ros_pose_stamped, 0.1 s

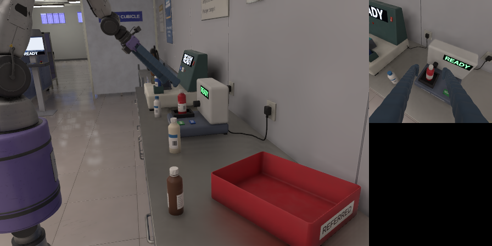R 761 248 1146, 70 7 -71, 10 -100 0, 100. Camera 132 -1185 1399, 42 85 -30, 89 -45 -4
pose: {position: {x: 0.7611, y: 0.2484, z: 1.1460}, orientation: {x: -0.924, y: -0.047, z: -0.379, w: 0.017}}
gripper: {position: 0.1002}

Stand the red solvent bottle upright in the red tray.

pose: {position: {x: 0.7636, y: 0.2489, z: 1.1416}, orientation: {x: -0.924, y: -0.046, z: -0.379, w: 0.016}}
